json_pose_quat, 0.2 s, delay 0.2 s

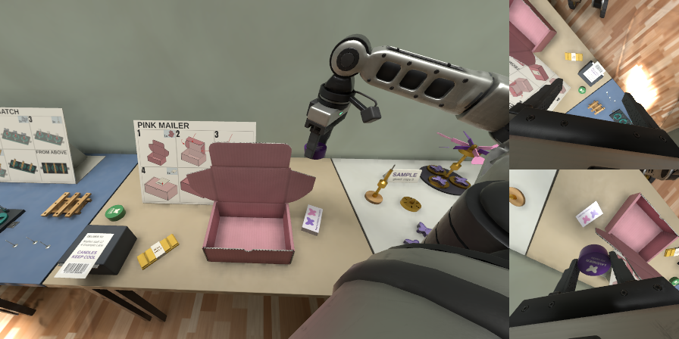R 350 -400 281, 8 3 -100, -22 97 1, 54. L 458 176 444, 0 0 -100, 0 100 0, 110. Base. Head -34 41. Camera 110 -47 555, 62 -42 -66, -56 -83 0
{"right": {"position": [0.350, -0.400, 0.281], "rotation": [0.040, -0.112, 0.993, 0.011], "gripper": 0.054}, "left": {"position": [0.458, 0.176, 0.444], "rotation": [0.000, 0.000, -1.000, 0.001], "gripper": 0.110}, "base": [0.000, 0.000, 0.000], "head": [-0.593, 0.722]}

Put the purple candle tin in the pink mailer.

{"right": {"position": [0.322, -0.344, 0.275], "rotation": [0.051, 0.004, 0.999, -0.006], "gripper": 0.044}}
